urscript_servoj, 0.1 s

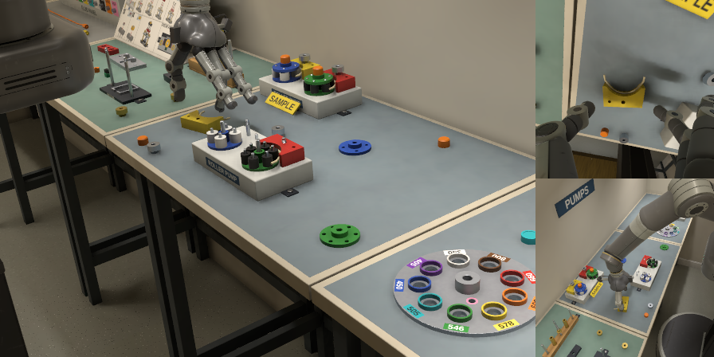R joints -58 55 -33 105 32 50 59, 479 263 71, -12 -4 -99, 26 -96 1, 100, tips 0 -63 176, 30 122 159, 0 60 178, -30 125 157. Torso joints 925. Base. Camera -175 -1113 602, 45 78 -44, 84 -54 -10
servoj([-1.0086, 0.9561, -0.5827, 1.8264, 0.5547, 0.8752, 1.0246])
rq_move(88)
set_thumb([0.000, -0.063, 0.176])
set_index([0.030, 0.122, 0.159])
set_middle([0.000, 0.060, 0.178])
set_ring([-0.030, 0.125, 0.157])
set_torso([0.925])
set_base([0.000, 0.000, 0.0000])

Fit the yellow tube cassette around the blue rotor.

servoj([-1.0040, 0.9567, -0.5771, 1.8306, 0.5643, 0.8650, 1.0205])
rq_move(87)
set_thumb([0.000, -0.062, 0.176])
set_index([0.030, 0.125, 0.156])
